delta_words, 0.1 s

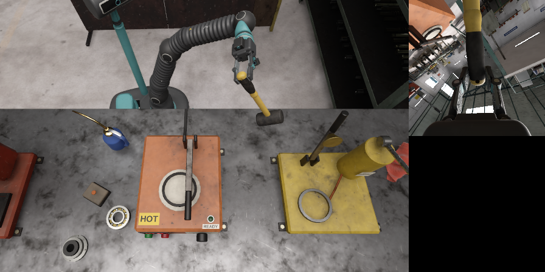R 125 635 510, -8 7 -99, 82 -56 -11, 33. Camera 994, 0 91 42, 100 0 0

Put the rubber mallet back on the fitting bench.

R right 40 down 22 away 7 tipnear 1 ccw 3 tipright 2 close 31
